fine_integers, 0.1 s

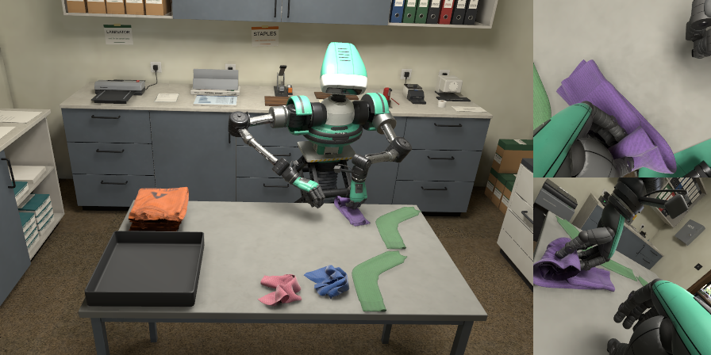R 487 -243 55, 26 28 -93, 62 69 38, 21, tips 15 29 124, 21 65 125, 4 65 125, -13 65 122, -28 68 110. L 459 -79 35, -65 4 -76, -75 6 65, 8, tips 14 -37 124, 21 -59 125, 5 -60 125, -12 -55 122, -27 -56 110. Base. Camera 2092 -903 1012, -87 23 -44, 25 97 3
48701,-24295,5490,10613,27519,5392,2055,1518,2932,12408,2087,6483,12527,396,6491,12507,-1276,6506,12176,-2793,6757,10952,45940,-7942,3534,17382,-18847,-6930,751,1409,-3672,12368,2117,-5883,12480,452,-5964,12475,-1234,-5538,12171,-2720,-5608,10956,0,0,0

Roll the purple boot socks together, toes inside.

48710,-24295,5497,10612,27518,5391,2077,1529,2987,12439,2089,6519,12568,374,6550,12588,-1278,6500,12179,-2785,6743,10950,46037,-7942,3542,17500,-18962,-6796,17,1833,-6474,11096,2005,-4455,11929,473,-5102,12129,-1210,-5387,12116,-2714,-5651,10958,3,-2,0
